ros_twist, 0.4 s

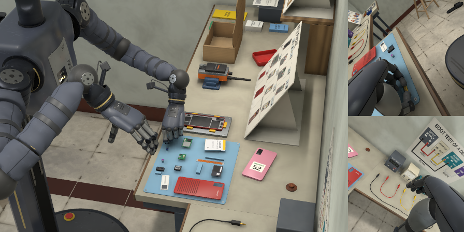R 430 -281 366, 0 0 -100, 100 0 0, 96, tips 15 -12 123, 21 106 124, 4 106 125, -13 107 122, -28 104 102. L 403 166 -2, 0 0 -100, 1 100 0, 5, tips 18 -32 106, 18 -60 108, 7 -43 67, -9 -40 59, -21 -39 54. Base. Camera 841 -1369 1339, -21 76 -61, 97 23 -4

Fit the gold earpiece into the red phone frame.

right_twist: {linear: {x: 0.000, y: 0.000, z: 0.000}, angular: {x: 0.00, y: 0.00, z: 0.00}}
right_gripper: {position: 0.096}
right_thumb: {thumb_x: 0.000, thumb_y: 0.000, thumb_z: 0.000}
right_index: {index_x: 0.000, index_y: 0.000, index_z: 0.000}
right_middle: {middle_x: 0.000, middle_y: 0.000, middle_z: 0.000}
right_ring: {ring_x: 0.000, ring_y: 0.000, ring_z: 0.000}
right_little: {little_x: 0.000, little_y: 0.000, little_z: 0.000}
left_twist: {linear: {x: 0.029, y: 0.019, z: 0.060}, angular: {x: 0.00, y: 0.00, z: 0.00}}
left_gripper: {position: 0.000}
left_thumb: {thumb_x: 0.000, thumb_y: 0.000, thumb_z: 0.000}
left_index: {index_x: 0.000, index_y: 0.003, index_z: -0.001}
left_middle: {middle_x: 0.000, middle_y: -0.003, middle_z: -0.006}
left_ring: {ring_x: -0.001, ring_y: -0.006, ring_z: -0.004}
left_little: {little_x: -0.002, little_y: -0.005, little_z: -0.005}
cmd_vel: {linear: {x: 0.000, y: 0.000}, angular: {z: 0.000}}
